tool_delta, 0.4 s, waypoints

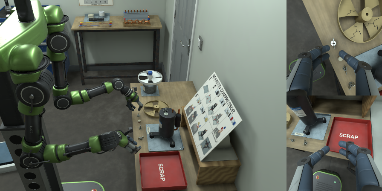R -30 1035 975, 66 71 24, 34 0 -94, 23, tips 0 -20 145, 12 19 147, -12 19 147. L -40 1116 1390, 21 96 19, 91 -13 -38, 23, tips 0 21 145, 12 -19 147, -12 -19 147. Base. Camera 2017, 0 59 81, 100 -1 0

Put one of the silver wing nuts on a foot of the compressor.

R500500500t500500500i500500500m500499500 L502498561502500488501t500500500i500500500m500500500 B500500500
